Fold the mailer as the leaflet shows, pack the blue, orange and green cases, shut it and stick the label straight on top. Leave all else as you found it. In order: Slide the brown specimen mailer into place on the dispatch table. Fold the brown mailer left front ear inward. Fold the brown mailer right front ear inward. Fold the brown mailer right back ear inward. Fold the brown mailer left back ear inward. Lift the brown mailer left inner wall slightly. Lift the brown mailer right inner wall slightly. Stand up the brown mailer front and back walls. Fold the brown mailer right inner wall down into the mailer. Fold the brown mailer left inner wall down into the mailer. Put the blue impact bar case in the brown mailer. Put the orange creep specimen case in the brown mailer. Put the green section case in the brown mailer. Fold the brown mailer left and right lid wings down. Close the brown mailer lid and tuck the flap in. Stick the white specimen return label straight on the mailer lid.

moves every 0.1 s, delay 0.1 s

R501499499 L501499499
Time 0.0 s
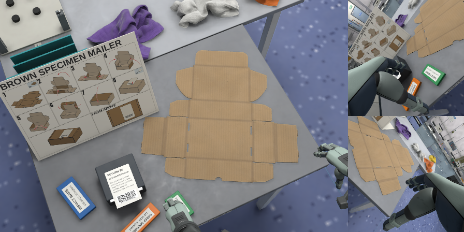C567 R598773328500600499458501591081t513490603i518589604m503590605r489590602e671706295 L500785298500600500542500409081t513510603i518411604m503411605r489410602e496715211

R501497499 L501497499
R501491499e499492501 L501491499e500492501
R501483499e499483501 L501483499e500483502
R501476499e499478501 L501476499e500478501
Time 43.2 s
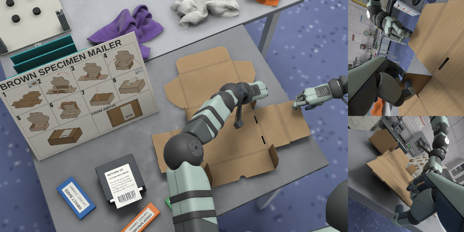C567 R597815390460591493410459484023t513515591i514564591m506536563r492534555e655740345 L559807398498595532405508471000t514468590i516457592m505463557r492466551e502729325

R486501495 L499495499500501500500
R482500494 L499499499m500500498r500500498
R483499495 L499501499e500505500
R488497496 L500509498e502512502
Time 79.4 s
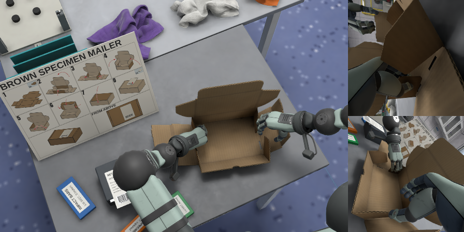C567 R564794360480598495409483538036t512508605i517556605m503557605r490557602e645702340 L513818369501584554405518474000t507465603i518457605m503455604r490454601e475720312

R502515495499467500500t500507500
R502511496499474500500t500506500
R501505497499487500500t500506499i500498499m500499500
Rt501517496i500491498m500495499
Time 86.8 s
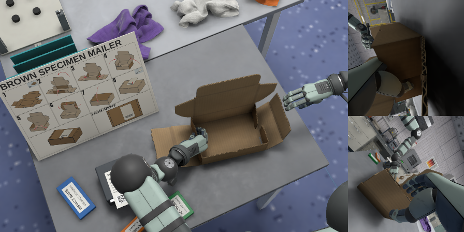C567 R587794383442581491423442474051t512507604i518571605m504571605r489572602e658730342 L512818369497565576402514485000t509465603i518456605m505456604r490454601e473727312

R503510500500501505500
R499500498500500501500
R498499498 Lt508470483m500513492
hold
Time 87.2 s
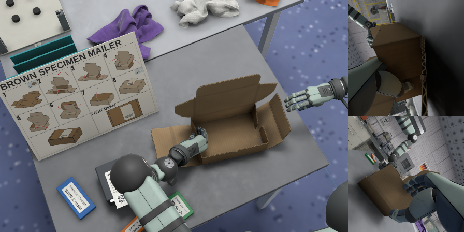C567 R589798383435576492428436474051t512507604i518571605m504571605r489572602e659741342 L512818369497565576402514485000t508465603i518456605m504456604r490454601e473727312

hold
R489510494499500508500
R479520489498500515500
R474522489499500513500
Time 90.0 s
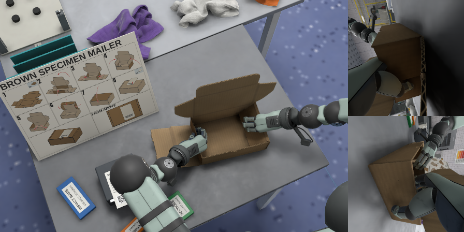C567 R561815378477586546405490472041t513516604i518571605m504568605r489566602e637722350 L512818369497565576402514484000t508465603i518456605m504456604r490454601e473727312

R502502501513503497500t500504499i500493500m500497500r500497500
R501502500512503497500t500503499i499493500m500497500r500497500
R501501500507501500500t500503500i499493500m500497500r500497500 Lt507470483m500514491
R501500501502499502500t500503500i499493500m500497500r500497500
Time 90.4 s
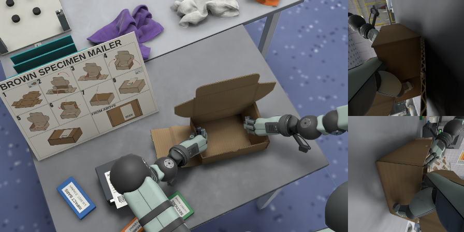C567 R561816378482577561403498475032t513521604i518567605m504564605r489562602e636722351 L512818369497565576402514484000t508465603i518456605m504456604r490454601e473727312

R502500501500498502500t500504499i500492499m500497499r500497500
R502500500499498502500t500506499i500491499m500497500r500497500
R502499500499498503500t500507499i500491499m500496500
R501499500499498503500t500507499i500491499m500497500r500498500
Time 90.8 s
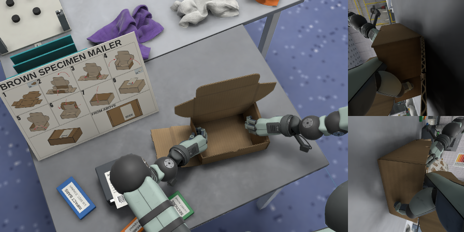C567 R562816379478576561404495473025t513525603i518563605m504561605r489558602e638724351 L512818369497565576402514484000t508465603i518456605m504456604r490454601e473726312

Rt501508498i499490498m500496499r500498500
Rt501509497i499490498m500496499r500497500
Rt501510497i499490498m500496499
Rt501511497i500490498r500498500
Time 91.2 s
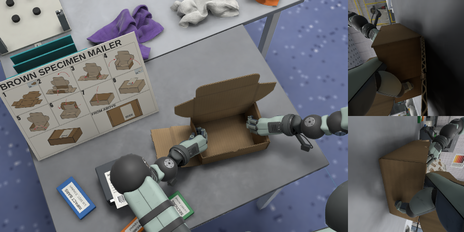C567 R562816379476576560404493471019t513527603i517559605m504557604r489555602e639724351 L512818369497565576402514484000t508465603i518456605m504456604r490454601e473727312

Rt501512496i500490498m500497500
Rt502514495i500489497m500496499r500498500
Rt502516494i499488497
R499500499500499501500t502517494m500495499
Rt502518494i499487497
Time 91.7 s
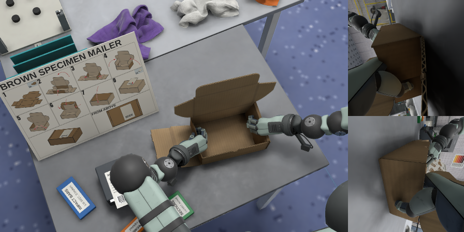C567 R562816379476576560404493471018t513527603i518559605m504556604r489554602e639724350 L512818369497565576402514484000t508465603i518456605m504456604r490454601e473727312

R500499499500499501500t502519493
R500499499500499501500t502521492i500486496m500495498r500498500
R500500500500499502500
R499500500499498502500m500494498r501496499
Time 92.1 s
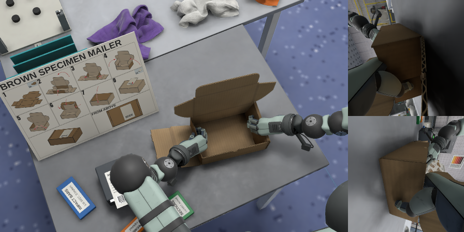C567 R562816379474576560405491470017t513528603i517558605m503556605r489553602e640725350 L512818369497565576402514484000t508465603i518456605m504456604r491454601e473727312

hold
R499499499t503522491i499485496r501495498
Rt503525489i499483495m500493498
Rt503526487i499483494
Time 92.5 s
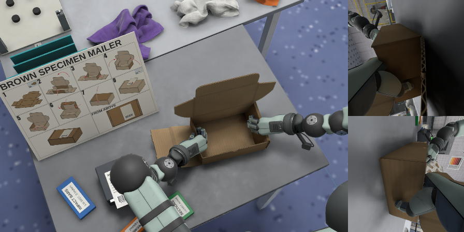C567 R562816379472576559406489468016t513528603i517557605m503555605r490552602e640726350 L512818369497565576402514484000t508465603i518456606m504456604r491454601e473727312

Rt503527486i500483494
Rt503528486
Rt504528486i500484495m501493498r500496499
R499499499500499501500i499486495m501493498
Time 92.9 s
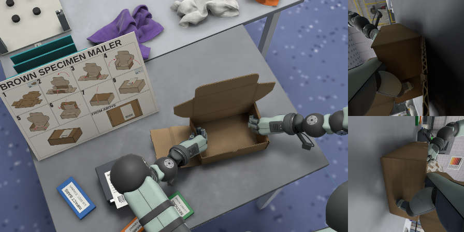C567 R562816379472576559406489468008t513531602i518552604m503552604r490551602e640726350 L512818369497565576402514484000t508465603i518456606m504456604r491455601e473727312

R499499499500499502500t503527486i499486495r500496499
Rm500494497r500495498 Lt506470483r500502500
hold
hold
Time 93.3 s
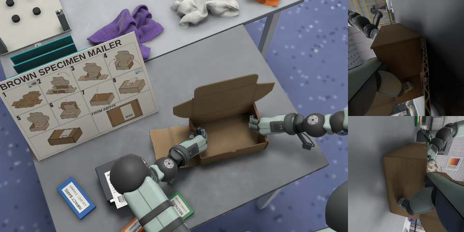C567 R562816379470576558406488468004t514533602i519549604m504550604r489551602e641726350 L512818369497565576402514484000t508465603i518456606m504456604r490455602e473727312

R498502499500502498500t503524488i498489496m500494498 Lr500504499
R498505498501504495500t502521490i498491496m500495498r501496499
R498507498501504495500t502519492i499492497m500496499
R499509499501503497500t503517493i500493498
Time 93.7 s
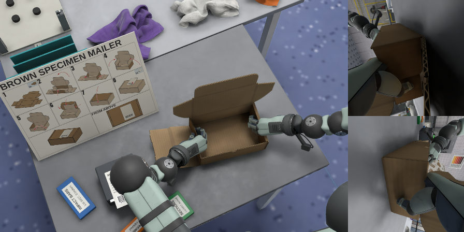C567 R562816379475576560405492471004t512533602i517549604m503550604r489550602e639725351 L512818369497565576402514484000t508465603i518456606m504456604r490455602e473727312

R500511499500502497500t504517493i500494498m500497499r500497499 Lr501505498
R501512500500502497500t503513495i500496498m500498499
R502513500500502497500t501504499i500499500m500499500r500499500
R502514500t501500500i500501500m501500500r501500500
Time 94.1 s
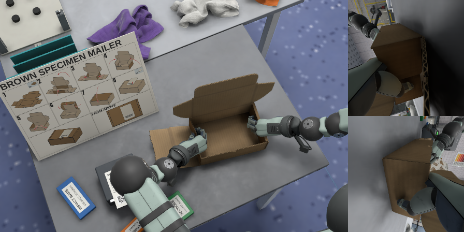C567 R562817379479576562404495474005t510532602i517550604m503550604r489551602e637725351 L512818369497565576402514484000t508465603i518456606m504456604r491456602e473727312

R503514501500501497500t501499500m500501500r500501500
R503512501500501497500i500501500r500501500
R504511501501501497500t502500500i500501500m500502500r500502500
R504512500t502499500i500503500m500503500r500503500
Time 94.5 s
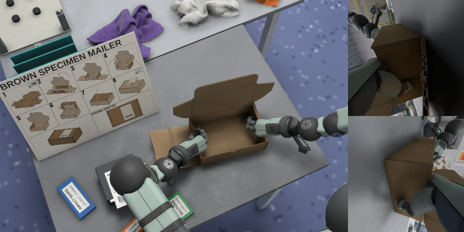C567 R562818379481577561403496475008t510530603i517551604m503551604r489551602e636725351 L512818368497565576402514484000t508465603i518456606m504456604r491456602e473727312

R504512500502501498500t502498500i500502500m500501500
R504513501i500501500
R504514501
Rt500497501i500500501m500501501r500501500
R505514501t500496501i500501501m500502501
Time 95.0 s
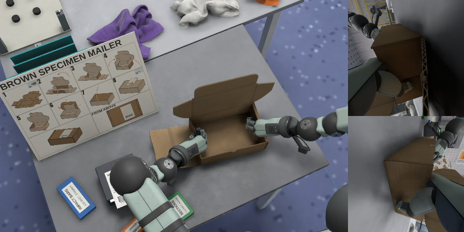C567 R562819379482578560403496476012t512528603i517553604m503553604r489554602e636725351 L512818368497565576402514484000t508465603i518456606m504456604r491456602e473727312

Ri500502501
Rt500497501
hold
Rt500500501i500498500m500499500r500499500
R502510500t501504500i500495500m500496500r500496500
R499507499t501505500 L501504500t504477489i499513495m500510494r500503499
